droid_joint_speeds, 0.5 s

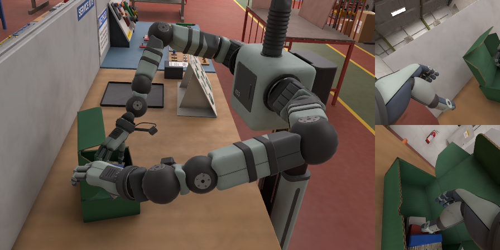R joints 107 14 48 94 16 17 -53, 566 27 95, 15 9 -98, 75 64 18, 63, tips 13 3 106, 18 77 106, 3 81 105, -11 82 102. L joints 122 63 42 79 0 -35 -68, 614 325 260, 26 -48 -84, -77 42 -48, 70, tips 13 2 104, 17 -81 105, 3 -81 105, -10 -81 102. Torso joints 785. Base. Camera 606 914 747, -26 -83 -49, -96 27 7

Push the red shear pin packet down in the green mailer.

[0.07, 0.10, -0.22, -0.16, -0.25, -0.67, -0.61, 0.12, -0.001, -0.010, -0.001, -0.001, 0.006, 0.000, 0.000, 0.000, 0.000, 0.000, 0.000, 0.000, 0.00, 0.00, 0.00, 0.00, 0.00, 0.00, 0.00, 0.13, 0.000, 0.000, 0.000, 0.000, 0.000, 0.000, 0.000, 0.000, 0.000, 0.000, 0.000, 0.000, 0.000, 0.000, 0.000, 0.000]
